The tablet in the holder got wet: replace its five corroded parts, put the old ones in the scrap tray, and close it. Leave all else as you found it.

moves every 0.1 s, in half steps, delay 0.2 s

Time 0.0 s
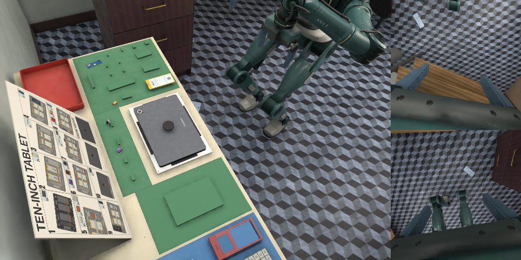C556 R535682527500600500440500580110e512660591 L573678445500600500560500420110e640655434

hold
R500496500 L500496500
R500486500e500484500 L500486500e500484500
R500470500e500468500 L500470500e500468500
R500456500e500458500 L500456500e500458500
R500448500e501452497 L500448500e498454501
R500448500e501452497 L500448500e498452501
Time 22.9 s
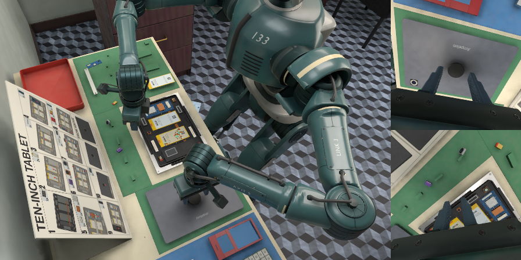C556 R462699383494600504498496600022e457639456 L507705329500600501410500457054e574638297

R555508435497464495500
R553520439497466495500
R546530447497470495500
R529536465498480497500
R513534484499492498500
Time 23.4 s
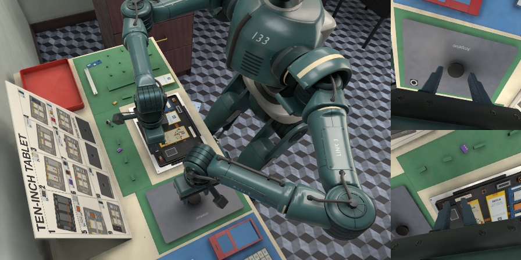C556 R477701366498600501466498594022e464642439 L507705329500600501410500457054e574638297

R504524495
hold
hold
hold
R501504502
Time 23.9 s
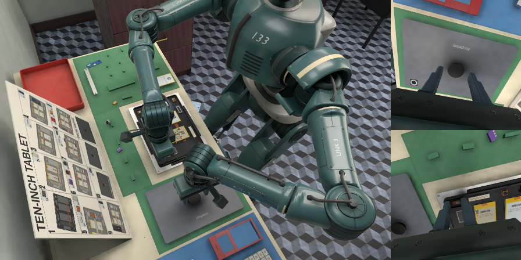C556 R481708361500600500457500590022e467646435 L507705329500600501410500457054e574638297

R501508502499498498500
R501510502
R501508502
R500506500
hold
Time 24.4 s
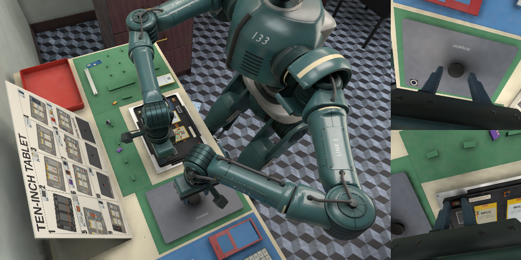C556 R482709361500600500457500590022e467647435 L507705329500600501410500457054e574638297

hold
hold
R500500500501500502485
hold
hold
hold
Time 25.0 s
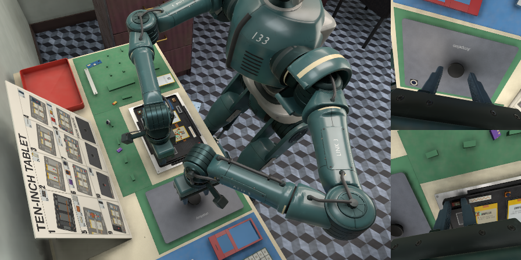C556 R482710361500600500457500590017e467647435 L507705329500600501410500457054e574638297

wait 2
R498488501
R497474502500502500500
R490460510500506500500
R478456518500510500500 L499500506500500500540
R455460533500520500500 L494494526500500500540
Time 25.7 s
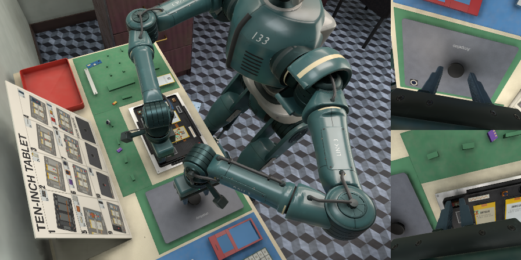C556 R481708361500600500457500590015e467645435 L507705329500600501410500457054e574638297

R438470548500528500500 L485488552499500503540
R423484561500534500500 L477490579499500503540e436492510
R416494565500538500500 L471494598498500501534e415490515
R414500569502540499500 L467498608498500504500e402492524
R414502569502540499500 L469502606498500504500
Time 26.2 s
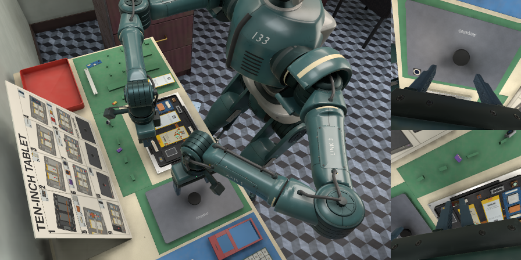C556 R469699371499600500476500597015e460640446 L504703339499600501410499457085e567638297

R411502569500540500500 L473504601498500504500
R411502569500540500500 L476508592
R411502569500538500500 L480516570499500503500
R412500566501538502500 L487520545
R412500566501540502500 L496514522
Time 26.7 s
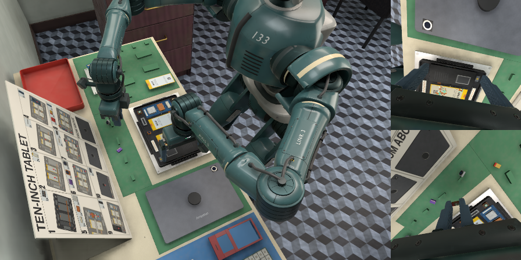C556 R445699389500600500512500599015e455641464 L497704366496600498410496457110e542638306

R413498567500540500500 L498506508
R413500567500538500500
R413502567500538500500
R418508561500536500500
R428514554501532502500
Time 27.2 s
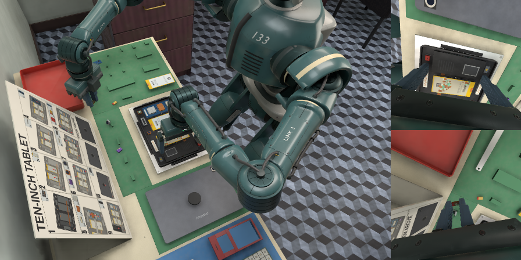C556 R422699407500600500547500589015e454641476 L495707372495600498410495457110e536640310

R448524538501524502500
R470530523499514503500
R487522509
hold
R501500497500500500500
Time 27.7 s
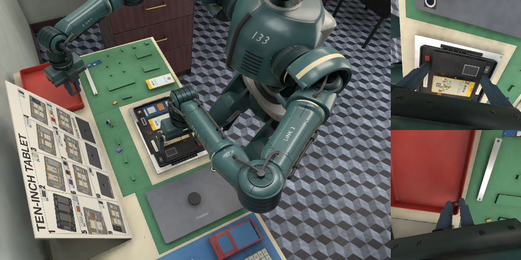C556 R406704420500600500567500574015e454643478 L495707372495600498410495457110e536640310

hold
R499500498
R485500493500506500500 L499506498
R475500485500510500500 L499510498
R481500486500508500500 L498510497
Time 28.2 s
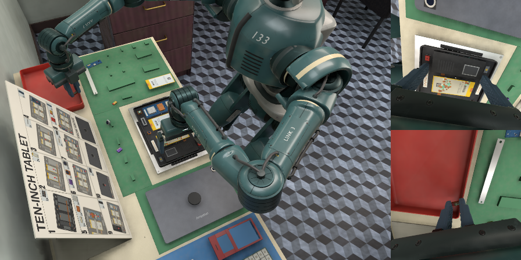C556 R405705420500600500568500574015e454644478 L495707372495600498410495457110e536640310

L496506498
L496502498
L496502498
L496502498501500497500
L496502498502500496500
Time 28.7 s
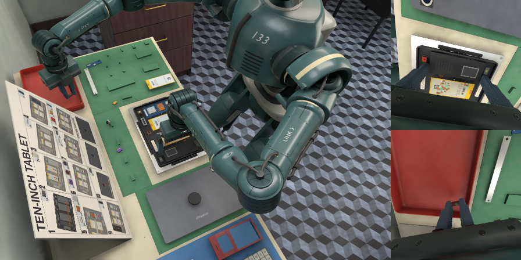C556 R402705418500600500571500570015e454644472 L494709372495600498410495457110e536641310

R498500501 L496504498503500493500
hold
L496502498501500497500
hold
hold
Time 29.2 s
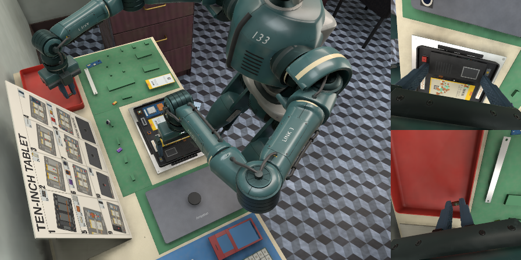C556 R402705418500600500571500570015e454644472 L494709372500600500410500457110e536641310

L496500498499500503500
hold
R500504500 L496500498499500503490
R499516498500498500500
R499530498 L499498498
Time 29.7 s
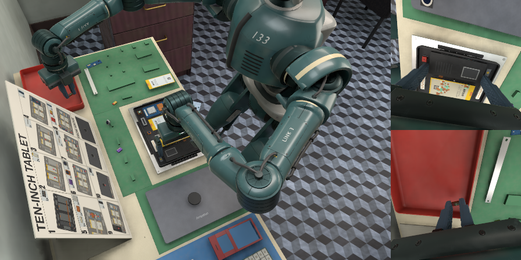C556 R402705418500600500571500570015e454644472 L494710372501600501410501457110e536642310

R501534497500498500500
R502530499
R500520500
R500512500500500500514
R500506500500500500506
